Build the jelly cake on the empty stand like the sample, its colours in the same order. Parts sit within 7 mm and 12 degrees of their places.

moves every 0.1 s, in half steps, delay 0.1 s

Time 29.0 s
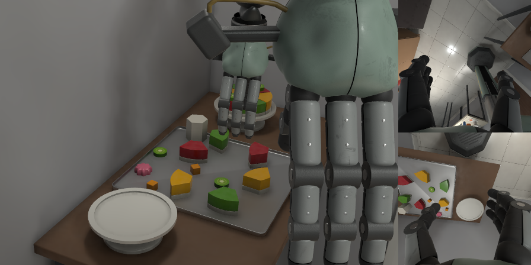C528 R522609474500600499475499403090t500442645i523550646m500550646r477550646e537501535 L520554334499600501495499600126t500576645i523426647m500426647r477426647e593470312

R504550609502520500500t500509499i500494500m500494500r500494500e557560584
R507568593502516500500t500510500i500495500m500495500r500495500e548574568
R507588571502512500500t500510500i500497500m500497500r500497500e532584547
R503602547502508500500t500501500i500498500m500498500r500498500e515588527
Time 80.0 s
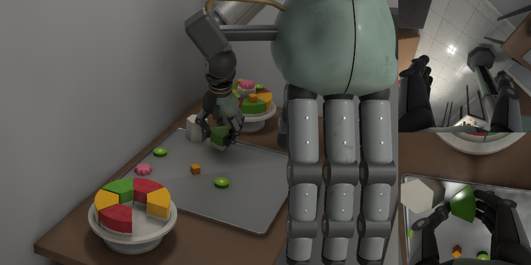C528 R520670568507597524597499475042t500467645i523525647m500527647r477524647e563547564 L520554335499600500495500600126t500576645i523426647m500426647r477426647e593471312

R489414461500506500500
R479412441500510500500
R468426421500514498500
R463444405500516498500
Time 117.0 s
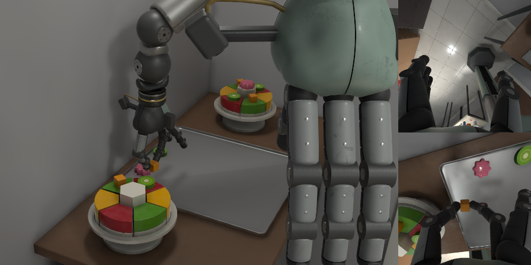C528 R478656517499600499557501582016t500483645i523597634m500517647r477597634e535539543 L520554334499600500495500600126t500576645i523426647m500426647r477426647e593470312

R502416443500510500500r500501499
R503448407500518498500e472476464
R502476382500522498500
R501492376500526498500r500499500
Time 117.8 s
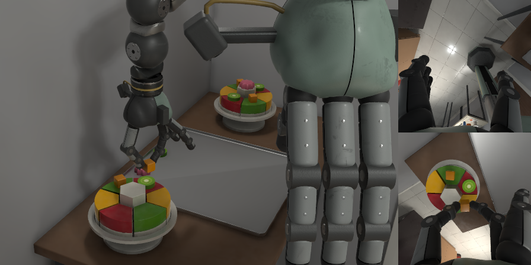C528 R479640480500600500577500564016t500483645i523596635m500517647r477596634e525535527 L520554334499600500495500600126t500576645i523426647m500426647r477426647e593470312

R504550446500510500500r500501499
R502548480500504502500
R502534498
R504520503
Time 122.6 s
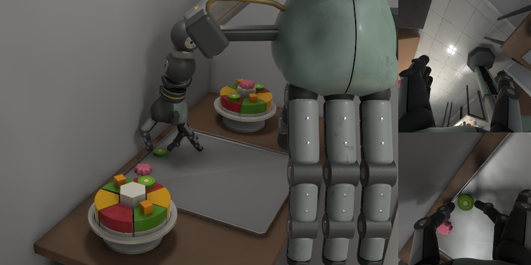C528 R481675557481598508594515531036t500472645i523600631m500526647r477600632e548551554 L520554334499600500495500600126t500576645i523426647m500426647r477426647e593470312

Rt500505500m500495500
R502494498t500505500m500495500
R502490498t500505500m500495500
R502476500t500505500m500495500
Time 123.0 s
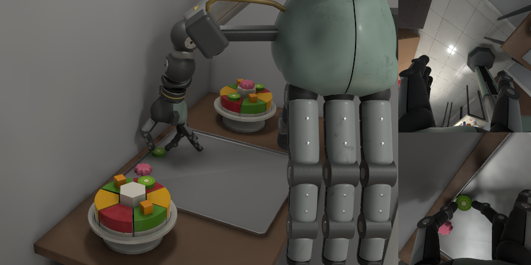C528 R481675557481598508594515531025t500478645i523600631m500520647r477600632e548551554 L520554334499600500495500600126t500576645i523426647m500426647r477426647e593471312

R502456500t500505500m500495500
R502426498t500505500m500495500
R502400498t500505500m500495500
R502386498t500505500m500495500
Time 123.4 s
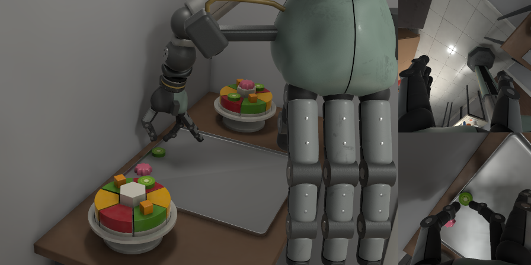C528 R481663557481598508594516531012t500484645i523600631m500514647r477600632e554543559 L520554335499600500495500600126t500576645i523426647m500426647r477426647e593470312

R501380494500502500500t500505500m500494500
R496396467500506500500t500505500m500494500
R490416435500512500500t500505500m500494500e485466491 Le495498503
R484450403500520498500t500505500
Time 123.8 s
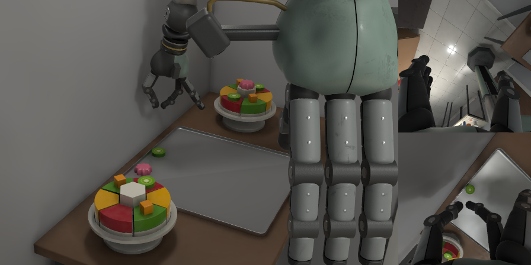C528 R480639553480598509594516528001t500489645i523600631m500508647r477600632e558534562 L520554335499600500495500600126t500576645i523426647m500426647r477426647e593470312

R481480385500526498500t500503499i500502498m500496498r500502498
R483496377500528500500t500503499i500500499m500495498r500501499
R484500381500530500500t500503499i500499500r500500499
R484500381500532500500t500503499r500500499
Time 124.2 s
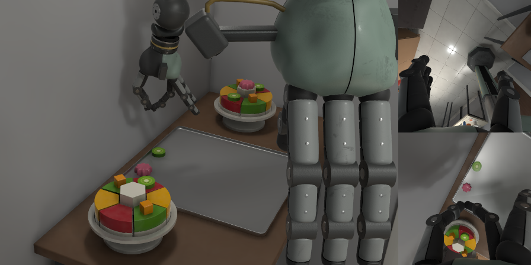C528 R477635531483598512598516512000t500491645i523599632m500506647r477599632e547533555 L520554334499600500495500600126t500576645i523426647m500426647r477426647e593470312

R482498379500532500500i500501499r500501499e420504416
R483498377500532500500m500495498r500502498e422504406
R483498377500532500500
R484498379500532500500r500503498e435500392
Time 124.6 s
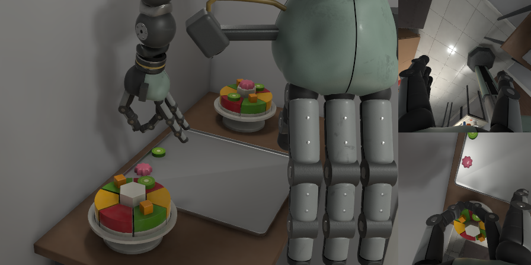C528 R473635505486598516598515489000t500492645i523595636m500506647r477595635e532534538 L520554334499600500495500600126t500576645i523426647m500426647r477426647e593470312

R484498381500532500500e441492383
R481500383500530500500e450490375
R483510385500526500500e460506377
R485536406500520502500e475532394 Le493500503
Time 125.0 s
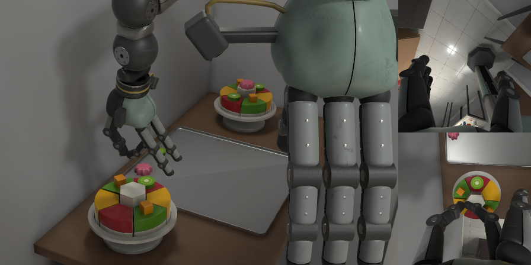C528 R469636479492598519593515466000t500492645i523595636m500506647r477596635e519533514 L520554334499600500495500600126t500576645i523426647m500426647r477426647e594470312

R494564436500514502500e487550416
R497564471t500502499m500496498e497544449
R503554494
R501532504
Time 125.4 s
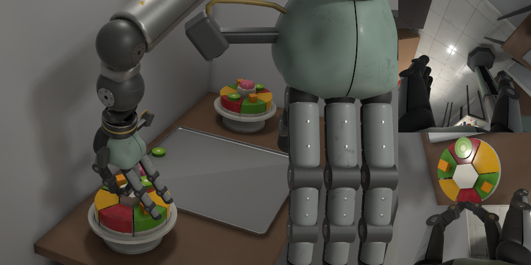C528 R466648463493598520589515456000t500492645i523595636m500506647r477597634e516543495 L520554334499600501495499600126t500576645i523426647m500426647r477426647e593470312

R503520505
hold
R502502500
hold
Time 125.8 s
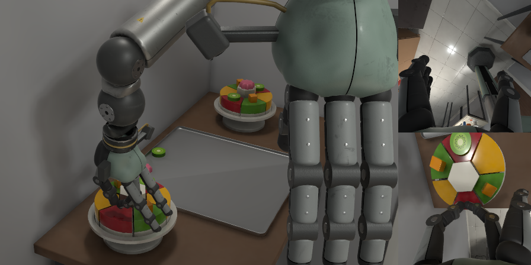C528 R467652464493598520589515456000t500491645i523595636m500506647r477597634e516545495 L520554334499600500495500600126t500576645i523426647m500426647r477426647e593470312

hold
hold
hold
R503498505
hold
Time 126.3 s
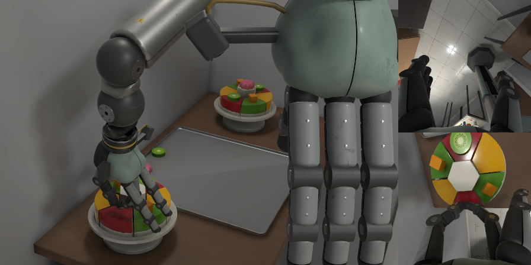C528 R466652463493598520589515456000t500491645i523595636m500506647r477597634e516545494 L520554334499600501495499600126t500576645i523426647m500426647r477426647e593470312

R504498503
hold
Rt500502499
hold
R503490505t500499499i500503498m500500499r500502498
R502476509t500488501m500512501r500504497
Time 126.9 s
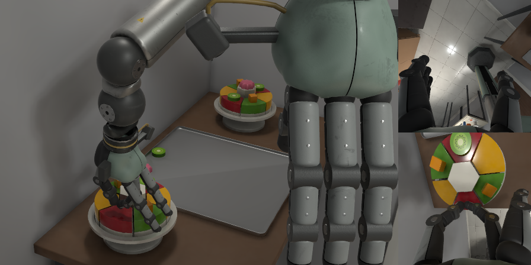C528 R467652464493598520589515456000t500491645i523595636m500506647r477597634e516545495 L520554334499600500495499600126t500576645i523426647m500426647r477426647e593470312

R505464527500496500500t500476500i500504497m500525500
R512458557500488500500t500473500i500505496m500528500
R516462587498482500500t500480499i500505495r500504496
R519476605498478498500r500504496
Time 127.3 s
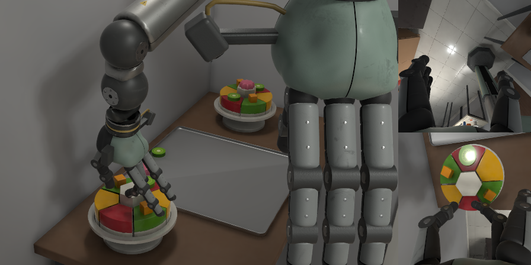C528 R468645472491598519591516462041t500470646i523599632m500529647r477599633e518538509 L520554334499600501495499600126t500576645i523426647m500426647r477426647e593470312

R519486615500474498500i500504497m500504500
R519494614500472500500t500499500i500502498m500501500
R519498614500472500500i500504496
R521498614500470500500i500502498e549482585 Le493502503
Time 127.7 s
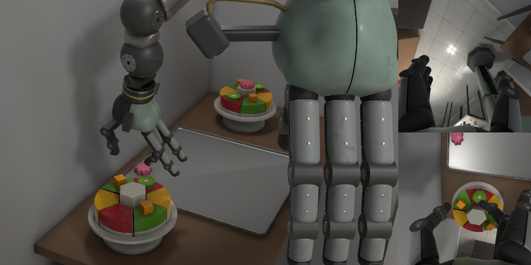C528 R471642497488598517597515481054t500463645i523601631m500535647r477598633e527534531 L520554334499600500495499600126t500576645i523426647m500426647r477426647e593470312

R521498614500470500500e552490579
R521498614500470500500e562504581
R521500616500470500500
R519500617500470500500
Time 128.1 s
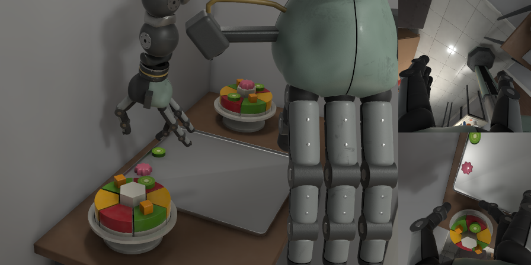C528 R475642518485598514599515500054t500464645i523603629m500535647r477598633e536532545 L520554334499600501495499600126t500576645i523426647m500426647r477426647e593471312

R517504613500472500500e563512557 Le491498502
R520514610500474500500e557520545
R521534604500476500500
R515556584500480500500
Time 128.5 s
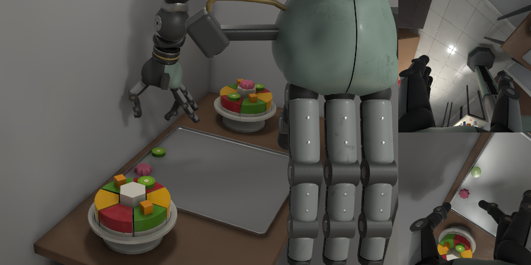C528 R479645546482598509596515523054t500464645i523603629m500535647r477598633e553536559 L520554334499600500495500600126t500576645i523426647m500426647r477426647e593471312

R511576561502486500500e502544498
R506588532
R504578509
R502554498
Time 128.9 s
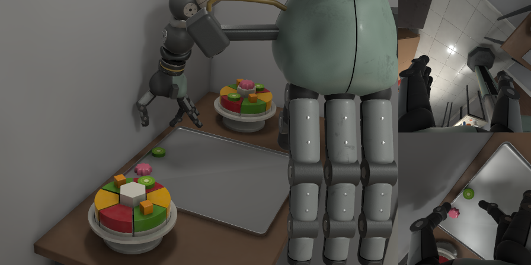C528 R480662557482598508594515531054t500464645i523603629m500535647r477598633e551545557 L520554335499600500495500600126t500576645i523426647m500426647r477426647e593471312

R503528496
hold
hold
R502496500
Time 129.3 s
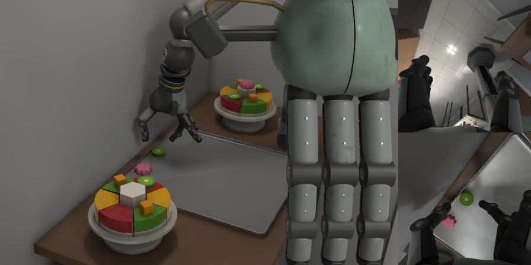C528 R480668557481598509594515531054t500464645i523603629m500535647r477598633e550547556 L520554334499600500495500600126t500576645i523426647m500426647r477426647e593471312

hold
hold
hold
R501498494
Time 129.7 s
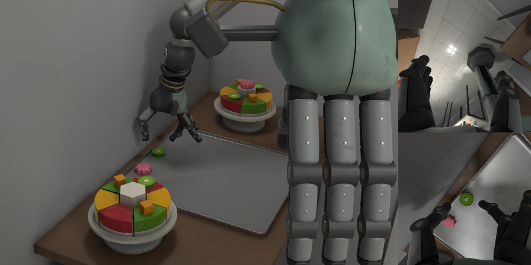C528 R480668557481598509594515531054t500464645i523603629m500535647r477598633e550547556 L520554334499600500495500600126t500576645i523426647m500426647r477426647e593471312

hold
hold
hold
R502510500t500503500m500497500
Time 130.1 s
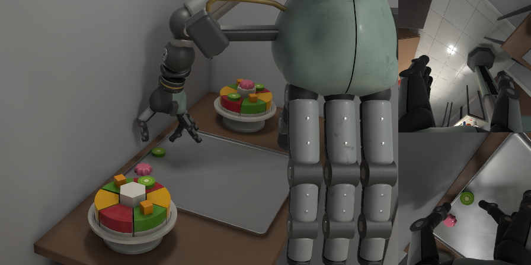C528 R480668557481598509594515531054t500464645i523603629m500535647r477598633e550547556 L520554334499600500495500600126t500576645i523426647m500426647r477426647e593471312

R500522500498498500500t500505500m500495500
R500524500t500505500m500495500
R502522500t500505500m500495500
R502516498t500505500m500495500
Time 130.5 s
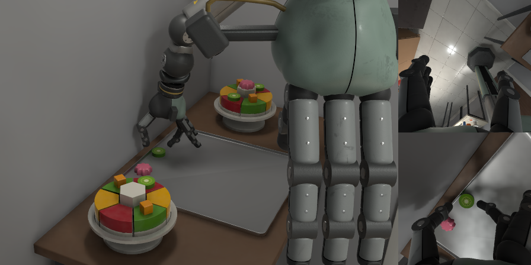C528 R480673557481598508594515532046t500468645i523603629m500531647r477598633e549550554 L520554334499600500495500600126t500576645i523426647m500426647r477426647e593471312

R502510498t500505500m500495500
Rt500505500m500495500
Rt500505500m500495500
Rt500505500m500495500
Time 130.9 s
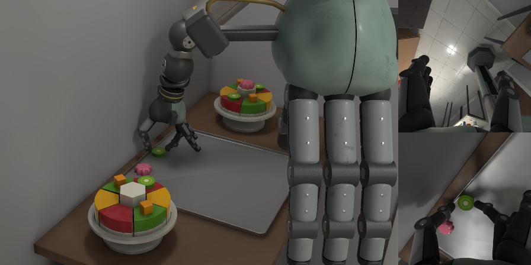C528 R480675557481598508594515532033t500473645i523603629m500525647r477598633e548552553 L520554334499600500495500600126t500576645i523426647m500426647r477426647e593471312

Rt500505500m500495500
Rt500505500m500495500
R502494500t500505500m500495500
R502480498t500505500m500494500
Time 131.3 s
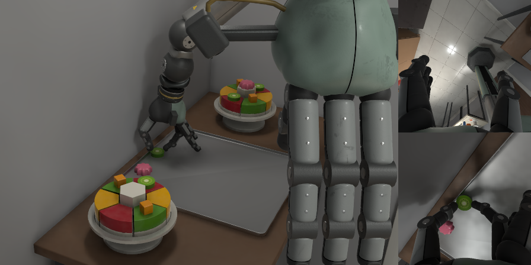C528 R480675557481598508594515532024t500478645i523603629m500520647r477598633e548552553 L520554334499600500495500600126t500576645i523426647m500426647r477426647e593471312

R502462498t500505500m500494500
R502434500t500505500m500494500
R502406500t500505500m500494500
R502388498t500505500m500494500
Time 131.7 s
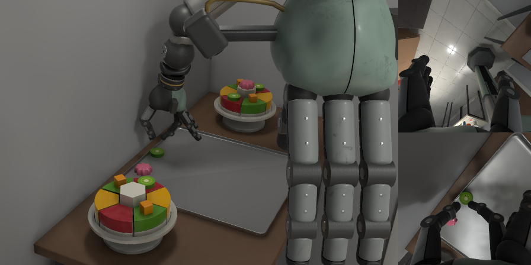C528 R480664557481598508594516532012t500484645i523603629m500513647r477598633e551547557 L520554334499600500495500600126t500576645i523426647m500426647r477426647e593471312

R501380494500502500500t500505500m500494500
R497390471500506500500t500505500m500494500
R493410442500512500500t500505500m500495500e491464496 Le495498503
R486444410500518498500t500505500
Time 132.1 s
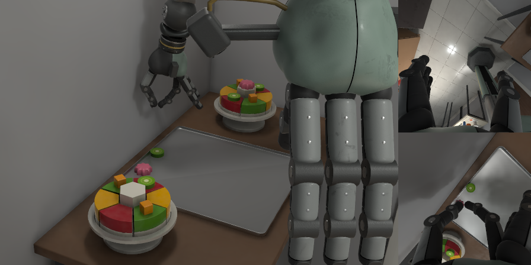C528 R480640553481598508594516529000t500489645i523603629m500507647r477598633e558536562 L520554335499600500495500600126t500576645i523426647m500426647r477426647e593471312

R483476387500524498500t500501500m500497499
R483496377500528498500t500503499i500497503m500495498r500503498
R483500377500530500500i500495504r500502499
R483498375500532500500i500495505m500495498r500501499e422502428
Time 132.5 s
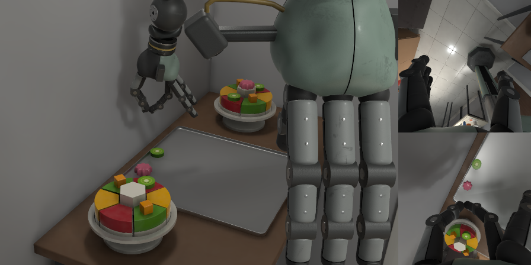C528 R476635529484598512598515511000t500491645i523602630m500505647r477599632e548534555 L520554334499600500495500600126t500576645i523426647m500426647r477426647e593470312

R486498379500534500500r500499501
R484498379500534500500i500497502
R484498377500534500500i500498501
R483498377500532500500i500499501e435498392
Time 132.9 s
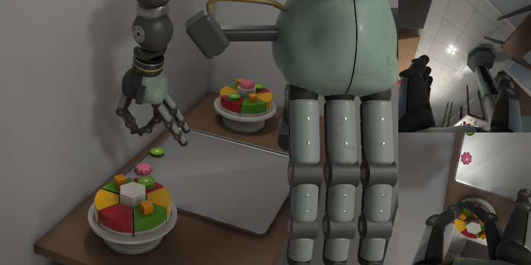C528 R472635499488598516597515483000t500491645i523596634m500505647r477598633e529536534 L520554334499600500495500600126t500576645i523426647m500426647r477426647e593470312

R484500377500530500500i500499501e437482378 Le494500501
R482500379500530500500e449484372
R485506387500528500500i500499500
R489536406500520502500i500499500
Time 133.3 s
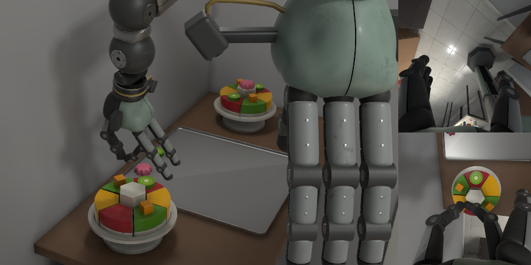C528 R468636476492598519592514464000t500491645i523595635m500505647r477599633e519533514 L520554334499600500495500600126t500576645i523426647m500426647r477426647e593471312

R492564433500514502500
R498566469r500499500
R501554494
R501534504
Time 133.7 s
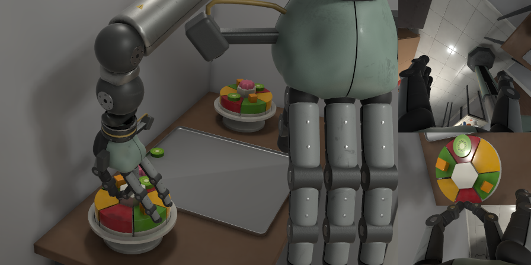C528 R467648463493598520588515456000t500491645i523594635m500505647r477597634e516542496 L520554334499600501495499600126t500576645i523426647m500426647r477426647e594471312

R502520502r500498502
R504508503
hold
Rr500499501
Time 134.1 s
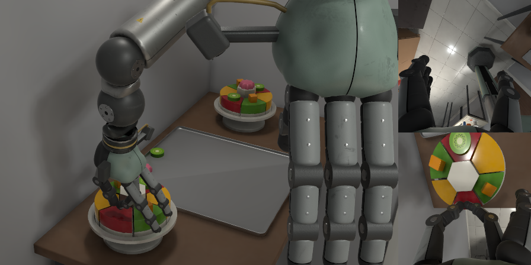C528 R467652463493598519589515456000t500491645i523594635m500505647r477596635e516546495 L520554334499600500495499600126t500576645i523426647m500426647r477426647e594471312

Rr500501499
Rr500502498
hold
hold
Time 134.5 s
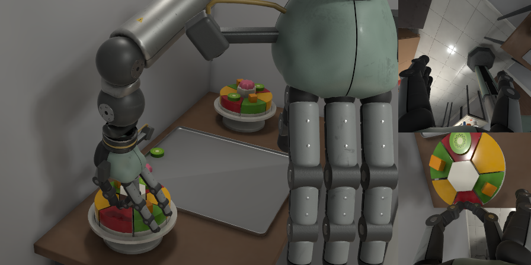C528 R466652463493598519589515456000t500491645i523594635m500505647r477595636e516546495 L520554334499600501495499600126t500576645i523426647m500426647r477426647e594471312

R503498505r500504497
hold
hold
Rm500496498
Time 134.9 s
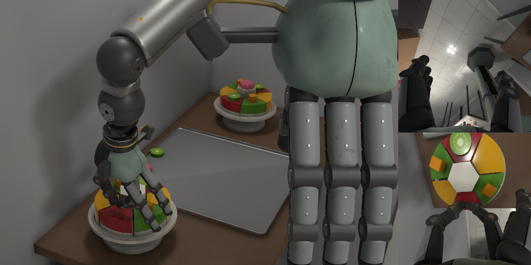C528 R467652464493598519589515456000t500491645i523594635m500505647r477597634e516546496 L520554334499600501495499600126t500576645i523426647m500426647r477426647e594471312

hold
R503490505t500500499i500501500m500499499r500501499
R504476511500502500500t500489500i500504497m500512500r500502498
R506462534498504502500t500477500i500506495m500525500r500504496
R512456567495508503500t500474500i500507495m500528500r500504496
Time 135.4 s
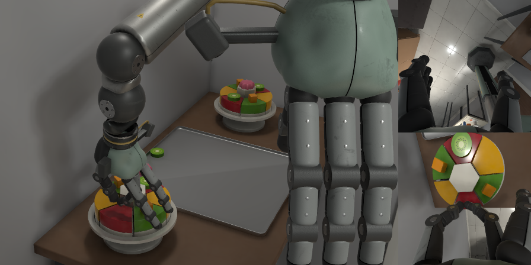C528 R467650465493598519588515456000t500489645i523596634m500507647r477597634e516544497 L520554334499600501495499600126t500576645i523426647m500426647r477426647e593471312

R516462599493514505500
R521478618493516507500e530480609
R519490624493518507500e544484610
R521496626492520509500e549494605
